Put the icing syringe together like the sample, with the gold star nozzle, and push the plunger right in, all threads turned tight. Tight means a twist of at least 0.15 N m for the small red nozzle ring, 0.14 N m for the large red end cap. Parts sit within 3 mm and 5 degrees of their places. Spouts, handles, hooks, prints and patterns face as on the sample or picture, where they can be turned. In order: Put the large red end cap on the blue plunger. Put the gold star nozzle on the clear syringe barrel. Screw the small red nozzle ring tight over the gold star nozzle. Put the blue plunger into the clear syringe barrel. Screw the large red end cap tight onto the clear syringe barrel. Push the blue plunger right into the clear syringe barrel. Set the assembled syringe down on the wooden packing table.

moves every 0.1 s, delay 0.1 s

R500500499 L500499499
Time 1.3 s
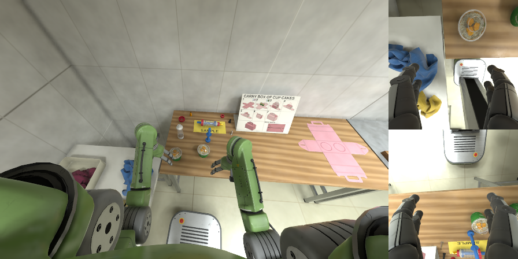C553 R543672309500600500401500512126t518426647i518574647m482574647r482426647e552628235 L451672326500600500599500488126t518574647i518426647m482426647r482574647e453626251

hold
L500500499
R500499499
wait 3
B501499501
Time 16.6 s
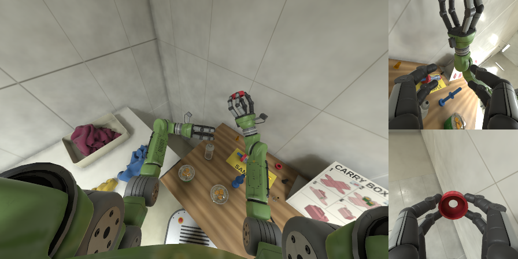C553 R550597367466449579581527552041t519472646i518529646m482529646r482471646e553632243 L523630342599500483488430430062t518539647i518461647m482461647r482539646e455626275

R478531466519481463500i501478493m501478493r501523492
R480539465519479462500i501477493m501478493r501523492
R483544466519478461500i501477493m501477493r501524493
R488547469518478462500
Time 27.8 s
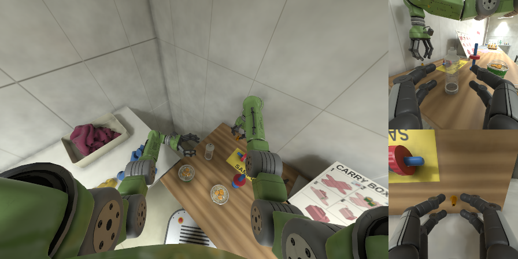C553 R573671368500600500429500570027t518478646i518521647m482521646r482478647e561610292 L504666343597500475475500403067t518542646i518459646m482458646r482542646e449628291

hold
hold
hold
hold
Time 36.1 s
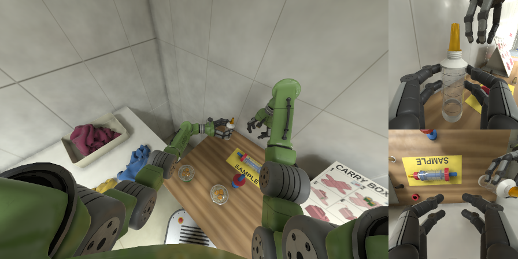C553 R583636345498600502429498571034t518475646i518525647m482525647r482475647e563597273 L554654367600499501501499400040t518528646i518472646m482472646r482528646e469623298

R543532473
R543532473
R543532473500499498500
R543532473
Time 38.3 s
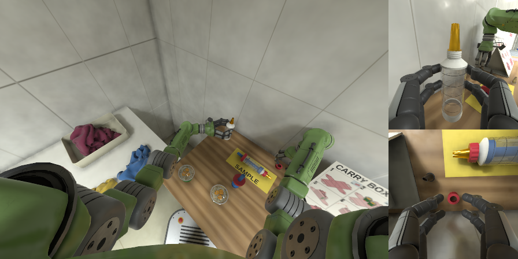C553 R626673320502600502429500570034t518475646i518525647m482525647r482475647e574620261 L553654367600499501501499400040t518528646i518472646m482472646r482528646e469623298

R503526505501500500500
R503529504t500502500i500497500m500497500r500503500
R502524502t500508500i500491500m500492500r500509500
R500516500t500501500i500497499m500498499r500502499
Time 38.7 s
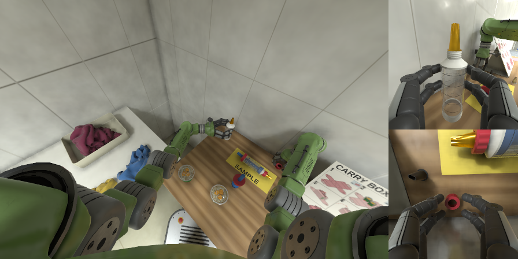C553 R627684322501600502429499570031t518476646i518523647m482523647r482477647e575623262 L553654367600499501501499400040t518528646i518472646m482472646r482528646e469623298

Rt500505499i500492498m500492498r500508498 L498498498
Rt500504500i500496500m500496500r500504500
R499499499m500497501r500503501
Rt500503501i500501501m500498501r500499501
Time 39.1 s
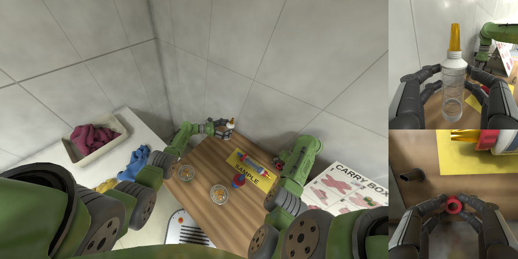C553 R627687322502600502429499570018t518482646i518517646m482517646r482483646e575625263 L553654367600499501501499400040t518528646i518472646m482472646r482528646e469623298

Rt500501499i500497499m500498499r500502499
Rt500504498i500492497m500493497r500507497
Rt500503498m500495497
Rt500504499m500494498
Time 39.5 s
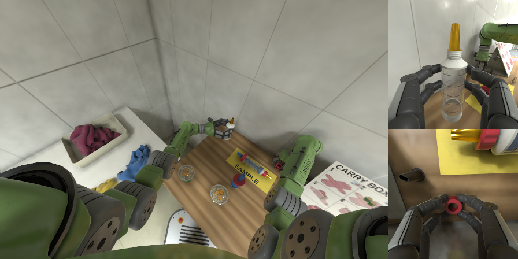C553 R627687322502600503429499570015t518484646i518515646m482515645r482485646e575625262 L553654367600499501501499400040t518528646i518472646m482472646r482528646e469623298

R499497499t500504499i500494498r500507498
R498489499
R496479500500499500500
R488466501500493500500r500506498
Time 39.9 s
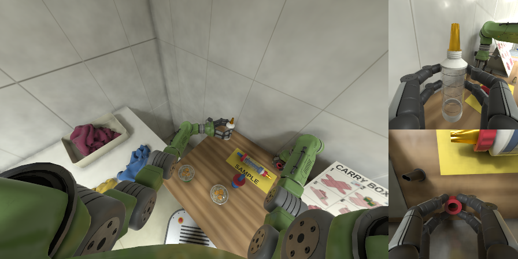C553 R627685322502600503429499570014t519485646i518514646m482514645r482486646e575624262 L553654367600499501501499400040t518528646i518472646m482472646r482528646e469623298

R478456501499485500500
R470450501499474499500t500504498i500492497m500493498r500507498
R465448502499464500500t500505498i500491497m500492497r500509497
R463449504499459500500t500506497i500490496m500491496r500510496
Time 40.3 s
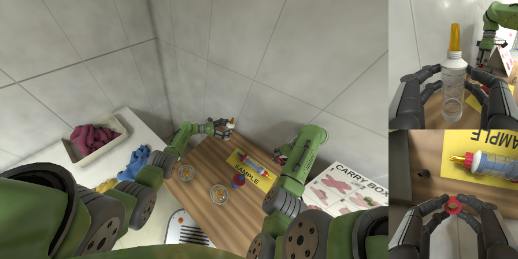C553 R618667323502600503413501548013t519485646i518514646m482514645r482486646e571620261 L553654367600499501501499400040t518528646i518472646m482472646r482528646e469623298

R462450506498457500500m500491497
R460453510498456500500m500492497
R458456515498456500500
R456461522498456500500
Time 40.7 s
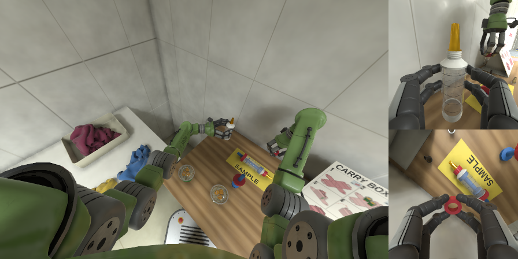C553 R602647327502600502401502489012t519486645i518514645m482513645r482486645e566611261 L553654367600499501501499400040t518528646i518472646m482472646r482528646e469623298

R455465528499456501500
R455471533499457501500
R456475536499458500500
R456477538500457500500
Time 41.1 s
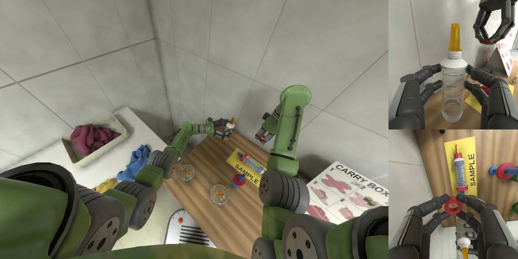C553 R584633339501600501426501433012t519486645i518514645m482513645r482486645e562601269 L553654367600499501501499400040t518528646i518472646m482472646r482528646e469623298

R456478538500457501500
R456479538500459501500
R456481538501462501500
R460485535501471501500e486483534 L499499499
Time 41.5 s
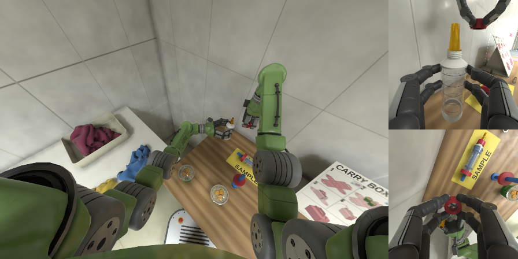C553 R563624357500600500484500401012t519486645i518514645m482513645r482486645e556589286 L553654366600499501501499400040t518528646i518472646m482472646r482528646e469623298

R466491530501482500500e487484527 Le501497504
R478500519501492500500
R489508509501497500500
R497508502
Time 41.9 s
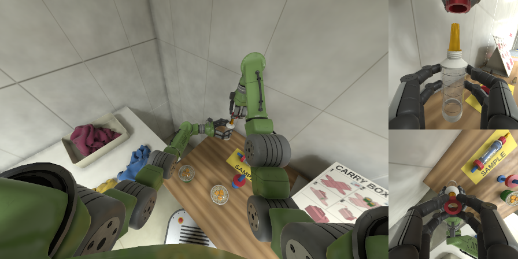C553 R554623366500600499501499400012t519486645i518514645m482513645r482486645e553585292 L553654366600499501501499400040t518528646i518472646m482472646r482528646e469624298

hold
hold
hold
R500499499
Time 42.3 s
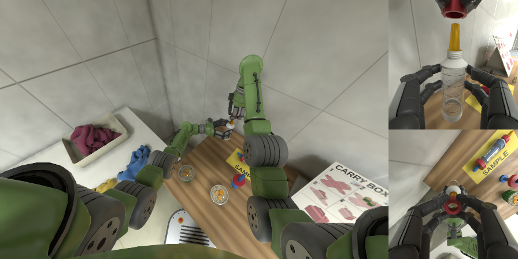C553 R553625367500600500501500400012t519486645i518514645m482513645r482486645e552587293 L553654366600499501501499400040t518528646i518472646m482472646r482528646e469624298

hold
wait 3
R501500498 Lm500529490
hold
R500499498
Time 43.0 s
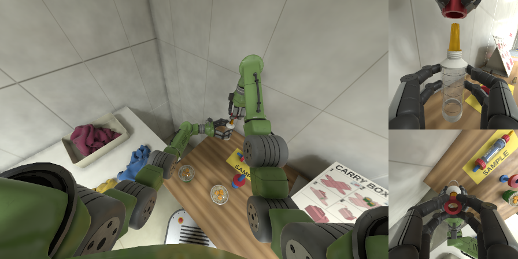C553 R553625367500600500501500400012t519486645i518514645m482513645r482486645e552587293 L553654366600499501501499400040t518528646i518472646m482472646r482528646e469624298

hold
hold
R498507498
R497515498e500509499
R497522498e499513499
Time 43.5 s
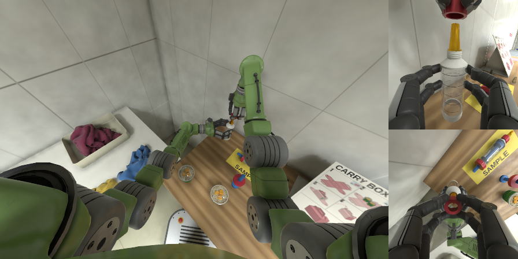C553 R553626367500600500501500400012t519486645i518514645m482513645r482486645e552588293 L553654366600499501501499400040t518528646i518472646m482472646r482528646e469624298

R498523499e500514498
R499520499e500514499
R500514499501496500500
R500509498500475500500
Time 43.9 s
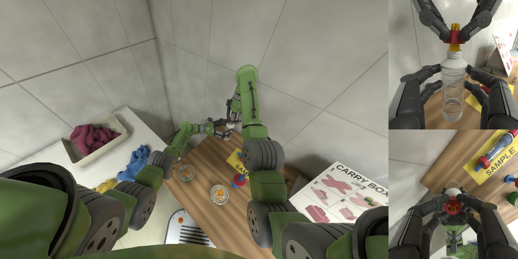C553 R553634367500600500501500400012t519486645i518514645m482513645r482486645e552592292 L553653366600499501501499400040t518528646i518472646m482472646r482528646e469624297

R500505498500453500500e500507502
R500504498500441500500e500510503 Le501497503
R500503498500441500500
R500503499500455500500
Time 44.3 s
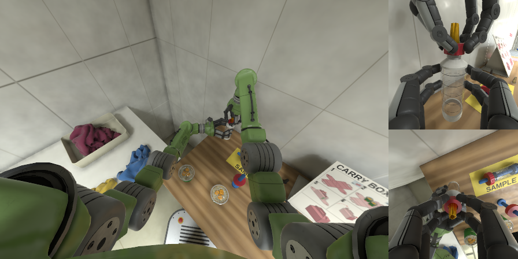C553 R553637366500600500554500416012t519486645i518514645m482512645r482487645e552596292 L553653367600499501501499400040t518528646i518472646m482472646r482528646e469623297

R500503499500470500500
R500502499501485500500i500488496m500497499
L500497497501501500500
Rt497504499i500487495m500500501 L500497497
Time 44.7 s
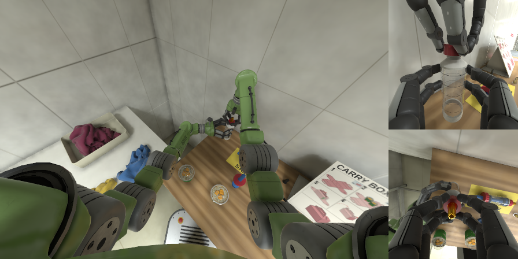C553 R553638366500600500586500449013t521487644i518515646m482507643r482488645e552600293 L553653367600499502502499400040t518528646i518472646m482472645r482528646e469623297

hold
R500501499500499500500
Li500529490m500528491r500471489
R499501499500502500500
R499501499500519500500 L500497497501500500500
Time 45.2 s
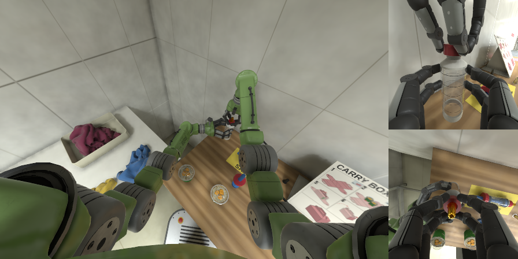C553 R553638366500600500586500450013t521487645i518515646m482507643r482488644e552601293 L553653367600500503503499400040t518528646i518472646m482472645r482528646e469623297

R499501499500538500500 L500497497501497500500
R500501498500553500500i501487495m501499499r501506498 L500497497501495500500
R500500498500560500500i501488496m501497499r501504499 L500496497501494500500
R500501498500563500500e500492499 L500497498501493500500
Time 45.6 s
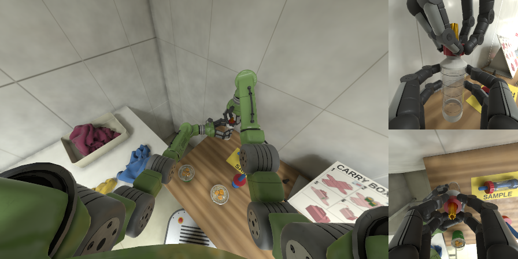C553 R553638366500600500545500411013t520486645i518515645m482510644r482490644e552597292 L553653366600500508508499400040t518528646i518472646m482472646r482528646e468626291

R500501499500563500500 L499497498501493500500
R500502499500563500500 L499498499501493500500
R500502499500563500500 L500498499501493499500
R500501498500564500500 L500497498501493499500
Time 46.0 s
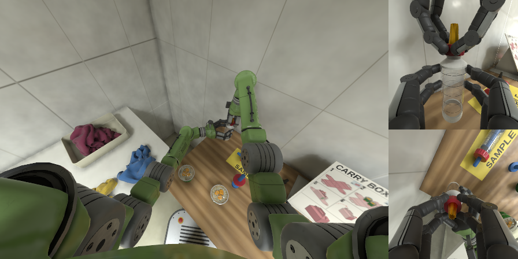C553 R553639367500600500471500404013t520485645i518514646m482509644r482490644e552594291 L553654366599501517517499401040t518528646i518472646m482472646r482528646e467628287

R500501498500564500500e500494499 L499497498501493499500
R500502498500564500500e500503503 L499497498500492500500
R500502498500564500500e500505503 L500498499500492500500
R500502498500564500500t498507497i501489495m501498499r501503498 L500498499500493499500
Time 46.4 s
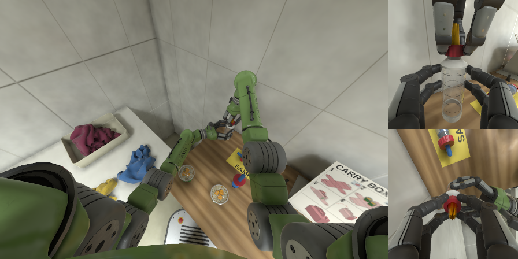C553 R553639367500600501407500463013t520485645i518514646m482509644r482490645e552592290 L553654366596500527527500404040t518528646i518472646m482472646r482528646e466630281

R500502498500564500500e500499501 L499498499500493499500
R500502498500564500500e500503503 L500498499500493500500
R500502498500564500500e500505503 L500498498500493500500
R500501498500563501500e500501502 L500497499500493500500
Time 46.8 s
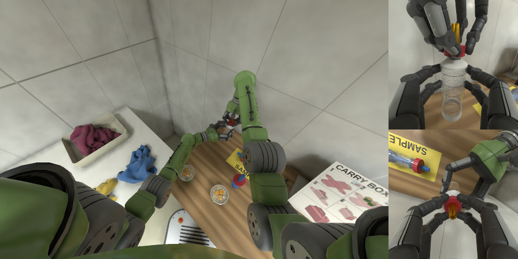C553 R553639367500600500413500550013t519485645i518514645m482510644r482490644e552592290 L553654366593500536536500407040t518528646i518472646m482472646r482528646e465632275

R499502497500563501500e500501502 L500498498500493500500
R499502498500564500500i501489496m501498499r501503499e500501502 L501498498500493500500
R499502498500564500500 L501499498500493500500
R499501498500564500500e500499501 L501498499500493500500
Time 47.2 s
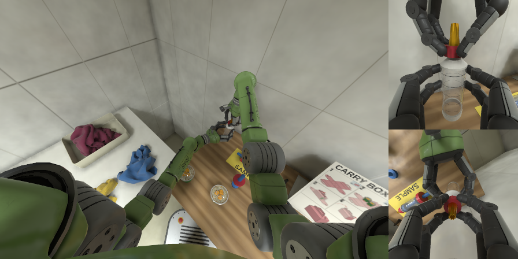C553 R553640367500600500484500599013t519485645i518514645m482509644r482489644e552593291 L553654366589500546546500411040t518528646i518472646m482472646r482528646e465633271

R499502498500564500500e500503501 L501498498500493500500
R499502498500564500500e500504502 L501498498500493500500
R499501499501564500500e500500501 L501498498500493500500
R499502499501564500500e500500501 L501498498500493500500
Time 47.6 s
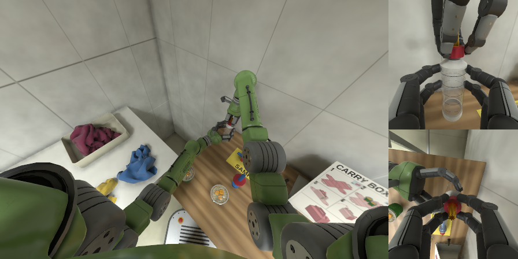C553 R553639367500600500575500566013t519485645i518514645m482510643r482490644e552591290 L553653367583500556556499417040t518528646i518472646m482472646r482528646e464634266

R499502498500563500500e500502501 L501498498501493501500e500501497
R499502498500558501500i501489496m501498500r501503500 L501498498501493501500
R499502499500551500500t499505498i501491497m501498500r501502500e500498501 L501498497501494501500e500500497
R499502499500533500500t500502499i500497499m500499500r500501500
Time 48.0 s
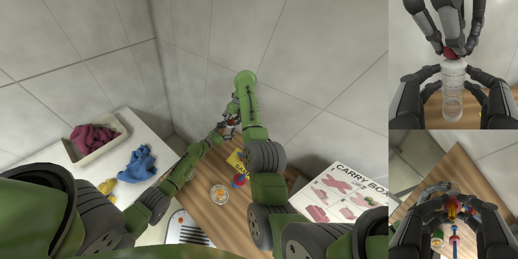C553 R553639367500600500600500497013t519485645i518514645m482510644r482490644e552591290 L553653367578500563563500422040t518528646i518472646m482472646r482528646e464635264

R499502499500515500500t500499500i500501500m500500499r500499500 L500498498500499500500
R499502499500504500500t500498500m500501500r500498500
R499501499500497500500t499498500i500501500m500502500r500497500 Lt501481493i499529489m499528491r499473490
R499501499500480500500t499497500i500502500m500503500r500496500e500500502 L500498499501502500500e500503502
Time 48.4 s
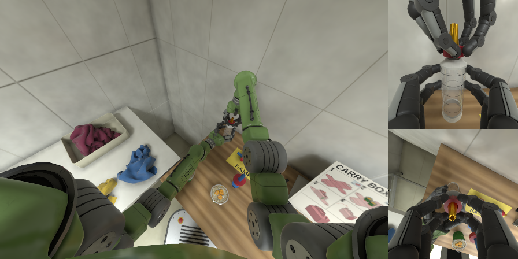C553 R553639367500600500595500469017t520484645i518516645m482510643r482490644e552591290 L553653367576500565565499424040t518528646i518471646m482472646r482528646e464635263

R500501499500461500500t499495500i500505500m500508501r500491501 L500498499501505500500
R500501499500448500500t499493501i500506500m500513503r500488502 L499498499501507500500
R499500499500442500500i500506501m500514504 L499499499501507500500t500480493i499530488m499528490r499471489
R499500498500439500500t500498502i500503501m500510503 L499502499500507500500
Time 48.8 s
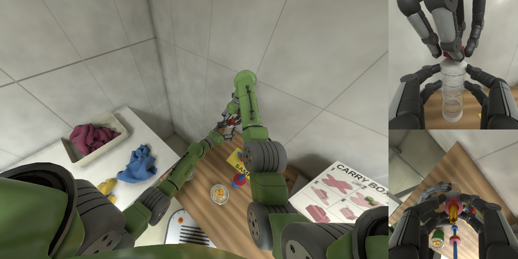C553 R553639367500600500596500527028t519478645i518522646m482519645r482480645e552592291 L553652367580500560560500420040t519528646i518472646m482472646r482528646e464634265

R500499498500438500500t500500501m500503501r500498501 L499500499500507500500t500479493i500531489m500529490
R500499499500438500500m500499500 L498500499500507500500
R500499499500438500500 L499500500500507500500
R499499499500438500500 L499499500500507500500
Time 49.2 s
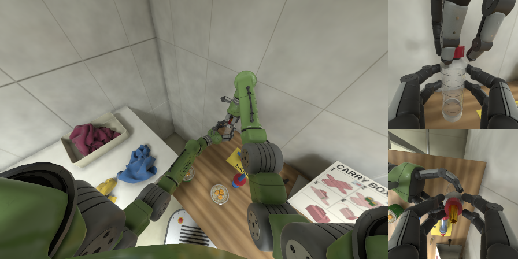C553 R553639367500600500550500587032t519477647i518524647m482525647r482476646e552595291 L553652366585500553553500415040t519528646i518472646m482472646r482528646e464633268

R500500499500438500500e500502501 L499499500500507500500
R500499499500438500500 L499499500500507500500
R500499499500437500500e500499502 L500499499500508500500
R499499499500438500500 L500500500500507500500
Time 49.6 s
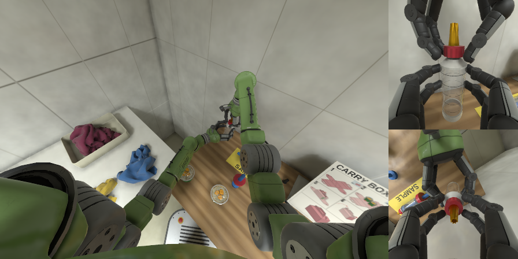C553 R553640367500600500454500589032t519477647i518524647m482524647r482476646e552598292 L553653367591499542542500409040t519528646i518472646m482472646r482528646e465632273

R500499499500438500500e500500502 L499500500500507500500
R500500498500438499500e500499502 L499499500500507501500
R500499498500438499500e500497500 L499498500500507500500
R499499498500438500500 L500499499500507500500
